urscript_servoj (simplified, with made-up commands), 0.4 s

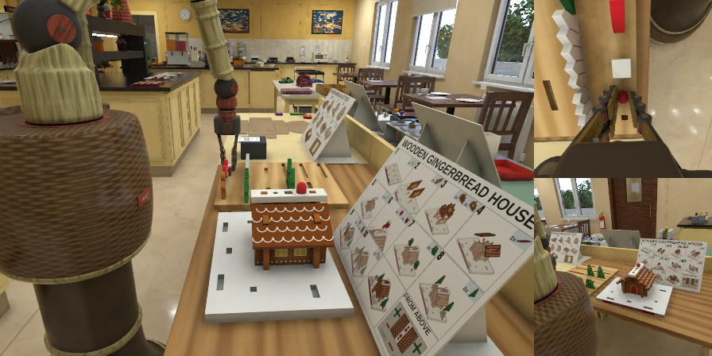R joints -60 37 31 92 -1 18 141, 302 466 41, 1 0 -100, -99 -16 -1, 20. Torso joints 348. Base. Camera 594 -718 445, -12 93 -35, 99 13 1
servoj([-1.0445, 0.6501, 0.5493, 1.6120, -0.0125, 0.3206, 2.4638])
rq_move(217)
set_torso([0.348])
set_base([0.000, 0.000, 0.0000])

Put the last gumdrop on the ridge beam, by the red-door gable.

servoj([-1.0429, 0.5967, 0.5406, 1.6452, -0.0117, 0.3490, 2.4612])
rq_move(232)
